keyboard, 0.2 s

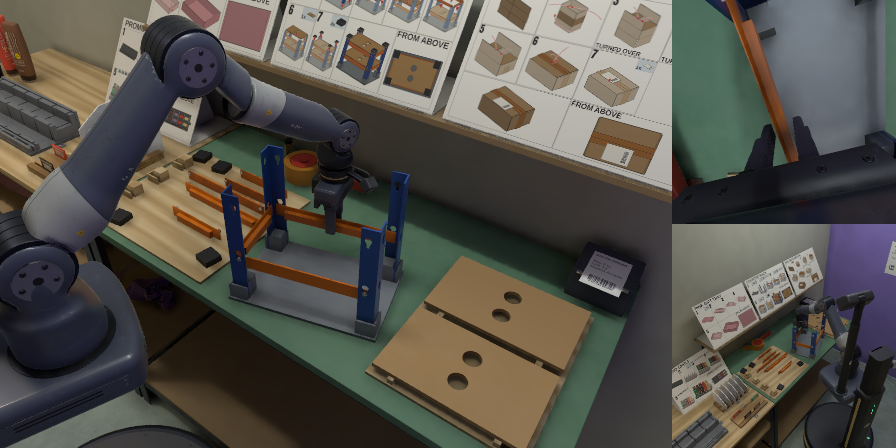R 6 708 906, -1 100 0, -36 0 -93, 26. Base. Camera 817, 1 62 79, 100 -2 0

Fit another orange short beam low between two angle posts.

> a1 r22 w1
